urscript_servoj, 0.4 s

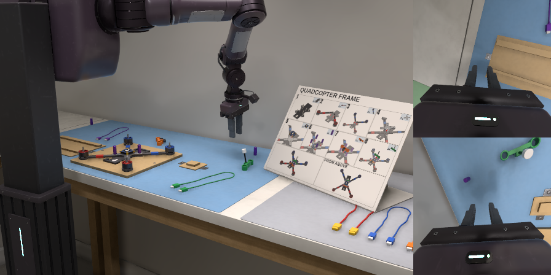R joints 95 49 -124 88 -52 -1 51, 532 -302 87, 15 2 -99, -97 20 -15, 30. L joints 96 105 -120 126 -57 -34 -77, 336 456 132, 29 25 -92, 4 -97 -25, 22. Torso joints 870. Base. Camera -895 -925 494, 86 44 -26, 46 -89 -1
servoj([1.6505, 0.8581, -2.1715, 1.5426, -0.8999, -0.0173, 0.8930]) # right
rq_move(185) # right
servoj([1.6685, 1.8363, -2.0917, 2.2040, -0.9947, -0.6019, -1.3398]) # left
rq_move(203) # left
set_torso([0.870])
set_base([0.000, 0.000, 0.0000])

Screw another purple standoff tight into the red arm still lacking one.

servoj([1.5650, 0.7029, -2.1703, 1.0954, -1.0058, 0.2590, 0.4098]) # right
servoj([1.6788, 1.8411, -2.1079, 2.2032, -0.9868, -0.6062, -1.3487]) # left
set_torso([0.872])
set_base([0.000, 0.000, -0.0001])
